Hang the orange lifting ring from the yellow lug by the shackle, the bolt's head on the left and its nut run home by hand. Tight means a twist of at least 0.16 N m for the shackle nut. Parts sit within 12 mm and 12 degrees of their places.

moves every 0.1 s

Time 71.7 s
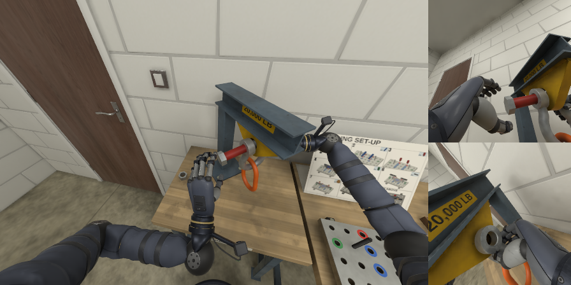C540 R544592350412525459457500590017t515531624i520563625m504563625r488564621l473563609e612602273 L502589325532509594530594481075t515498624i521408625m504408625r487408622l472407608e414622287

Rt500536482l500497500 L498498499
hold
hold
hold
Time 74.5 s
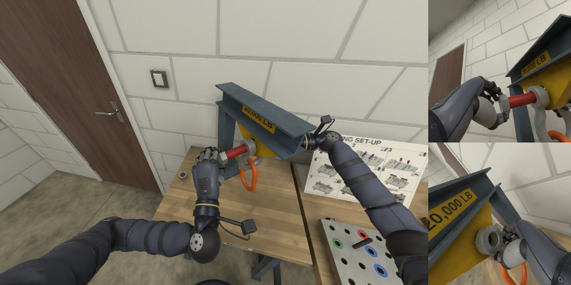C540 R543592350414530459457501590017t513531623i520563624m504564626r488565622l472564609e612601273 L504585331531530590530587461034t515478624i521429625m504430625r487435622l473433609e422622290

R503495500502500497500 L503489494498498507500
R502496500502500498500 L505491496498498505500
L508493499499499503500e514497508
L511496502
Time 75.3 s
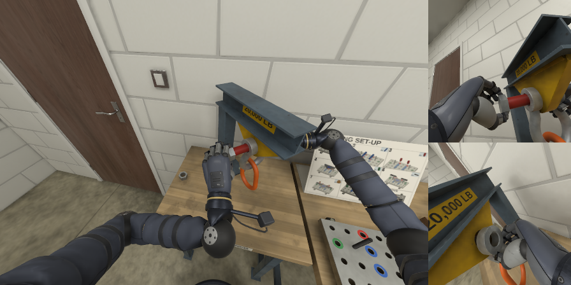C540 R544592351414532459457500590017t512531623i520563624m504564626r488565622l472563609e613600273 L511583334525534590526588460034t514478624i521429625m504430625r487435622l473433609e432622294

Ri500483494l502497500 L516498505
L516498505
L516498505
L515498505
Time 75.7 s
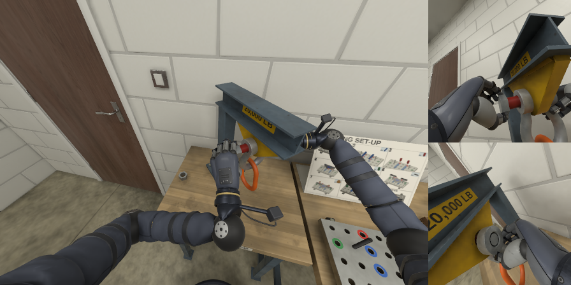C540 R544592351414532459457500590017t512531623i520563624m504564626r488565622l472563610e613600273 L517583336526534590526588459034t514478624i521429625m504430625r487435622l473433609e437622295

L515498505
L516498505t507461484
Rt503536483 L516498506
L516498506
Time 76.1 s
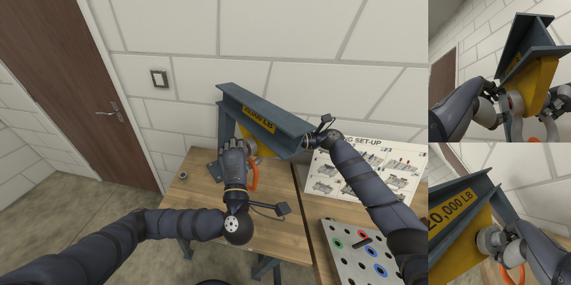C540 R544592351414532459457500590017t512531623i520563624m504564626r488565622l472563610e613600273 L522583339526534590526588459034t514478624i521429625m504430625r487435622l473433609e442621296

L512498504
Le505496504
L505498501500501500500
hold
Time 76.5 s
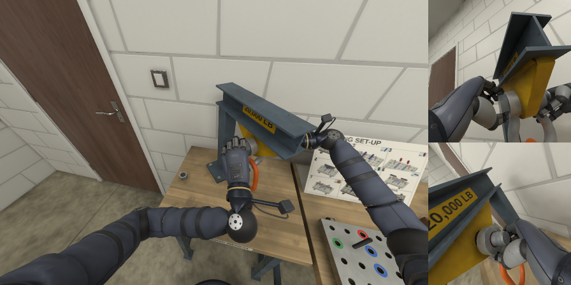C540 R544592351414532460457500590017t512531623i519563624m504564626r488565622l472563610e613600274 L524583339525535590526588459034t514479624i521430625m504430625r487435622l473433609e444620297

Rt503534484i501484494
R500499499t501517495i501492498m500495498r500496499l501498500 L504498500498501499500
Rt500499500i499500500m500501500r500501500l500501500 L503498500493501497500
R500498498t500499500i500502500m500502500r500502500l500502500 L502497500491501496500
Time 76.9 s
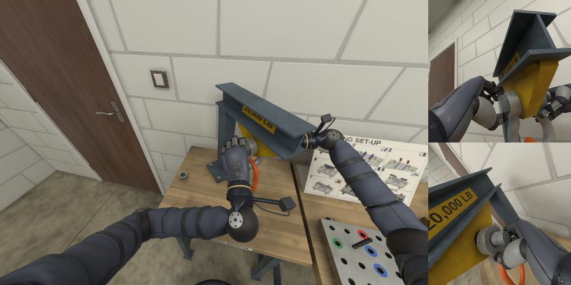C540 R544592351414532460457500590020t512529624i519564625m504565626r488566623l472564610e613600274 L523583339526539588528584454034t514478624i521429625m504430625r487435622l473433609e445621296

Rt500498500i500503500m500503500r500503500l500503500 L501497500490501495500
Rt500497500i501503500m500504500r500504500l500505500 L500498499491501495500
R502500499t501490500i501508500m500508500r500509499l500510500 L500498498492501496500
R505500501t502483500i502519500m500515500r500511499l501514500 L500498498494501497500
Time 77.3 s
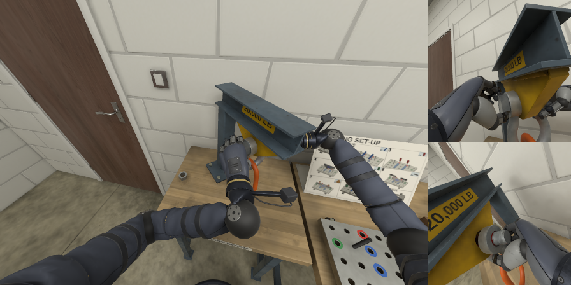C540 R544591351414533460457500590033t512523624i519572625m504571626r488572622l472571610e613600274 L523583339529548583533576444034t515478624i521429625m504430625r487435622l473433609e448622295

R509500503t502483500i503523499m500515499r500512500l500515500 L500498498496501498500
R513501506i502515500r500511500l501511500 L500498498497501499500
R518500509t501495500i500501500r500507500
R522500509i500494500l501504499
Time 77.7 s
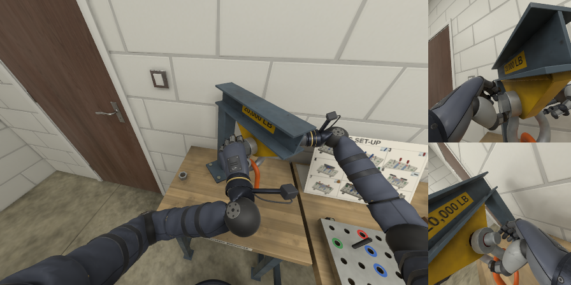C540 R551591354414533460457500590062t514509624i521588625m504584625r488585622l472585610e612599275 L523583339530550581534574442034t515478624i521429625m504430625r487435622l473433609e450622295

R524500509501500499500i500495500
R524503501504499496500
R523506488507498493500
R521511471512496488500
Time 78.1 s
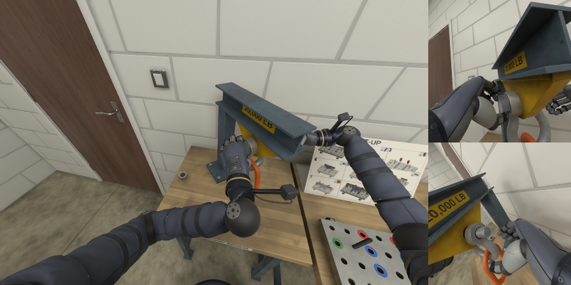C540 R561594352418542461456496590060t515509624i521585625m504584625r488585622l473587609e614596274 L523583339530550581534574442034t515478624i521429625m504430625r487435622l473433609e450622294

R519515455517494484500e529495458
R510519447519493482500
R498522447519493483500
R481525452518492484500
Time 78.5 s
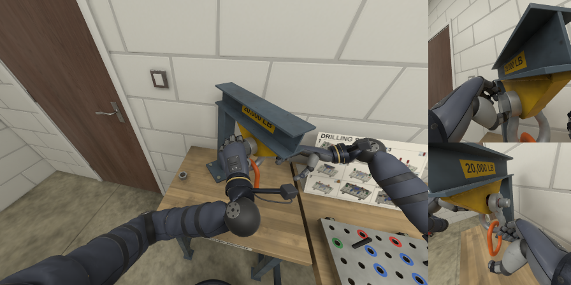C540 R563604332436571470445486582060t515509624i521585625m504584625r488585622l473587609e626594255 L523582339530550581534574442034t515478624i521429625m504430625r487435622l473433609e450622295

R465528457517492485500
R455530461516491486500
R451531462516491487500
R449530466516491488500
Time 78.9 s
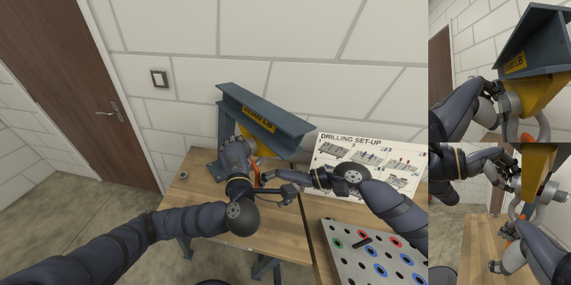C540 R545618316456588482431480570060t515509624i521585625m504584625r488585622l473587609e628595245 L523583339530550581534574442034t515478624i521429625m504430625r487435622l473433609e450622295

R447529472516492488500
R446526485517493489500
R444522500519494490500
R443519513520495490500
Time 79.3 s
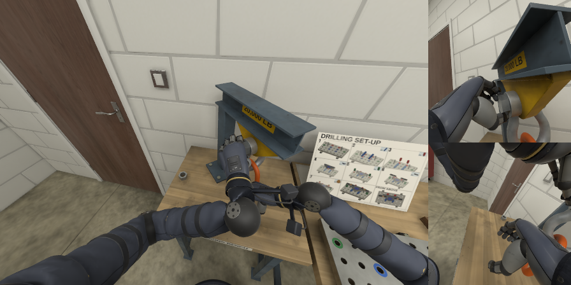C540 R522629313472596502421476557060t515509624i521585625m504584625r488585622l473587609e619607251 L523582339530550581534574442034t515478624i521429625m504430625r487435622l473433609e450622295

R442518523521496490500
R441518528521497490500
R441518529522497491500
R442518530522496490500
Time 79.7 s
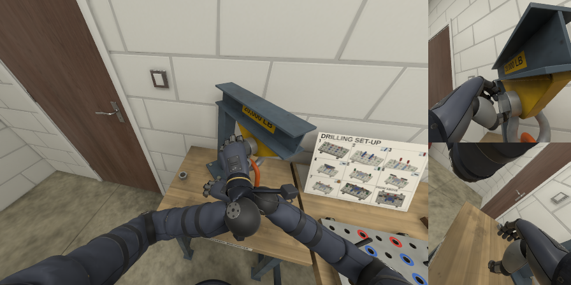C540 R498636325484594530415472544060t515509624i521585625m504584625r488585622l473587609e596622265 L523582339530550581534574442034t515478624i521429625m504430625r487435622l473433609e450622295

R444518532521495489500
R447518536519495488500
R451518541517494487500
R455519546516493485500
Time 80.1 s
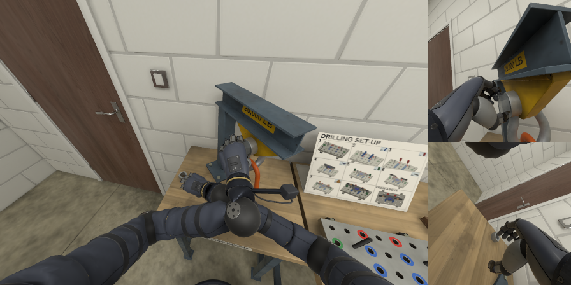C540 R476644343497585553407479529060t515509624i521585625m504584625r488585622l473587609e573625277 L523582339530550581534574442034t515478624i521429625m504430625r487435622l473433609e450622295

R458519550515492484500
R459519551514492483500e451473535
R460518551513492483500e451459540
R472513539510494487500e463463532
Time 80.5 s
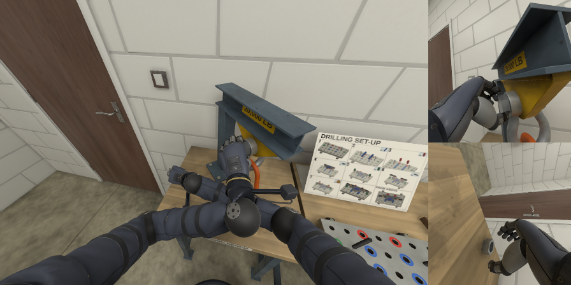C540 R458651364509572569401498515060t515509624i521585625m504584625r488585622l473587609e552613293 L523583339530550581534574442034t515478624i521429625m504430625r487435622l473433609e450622295

R490505520e484481515
R501501505e498495503 L500498498
Re502499500
R502500501501500500500
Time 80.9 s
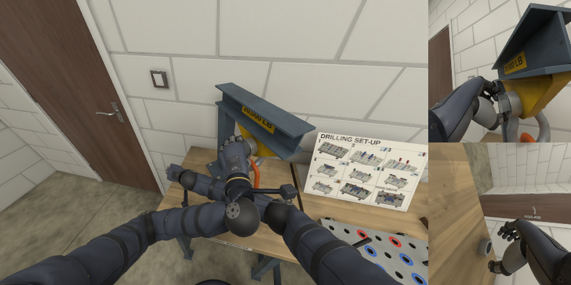C540 R457651367510570571401500514060t515509624i521585625m504584625r488585622l473587609e547608297 L523583339530550581534574442034t515478624i521429625m504430625r487435622l473433609e449622295

hold
R501500500500500500500
R501500499
hold
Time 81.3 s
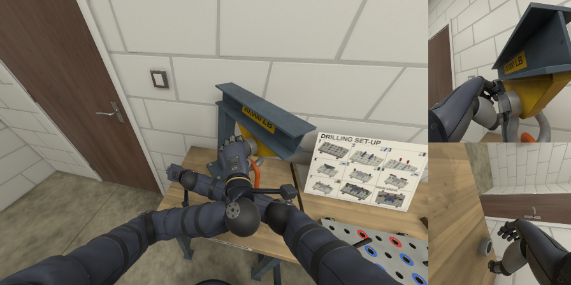C540 R457652367510570571401500514060t515509624i521585625m504584625r488585622l473587609e548608296 L523583339531550581534574442034t515478624i521429625m504430625r487435622l473433609e450622295

hold
hold
hold
hold
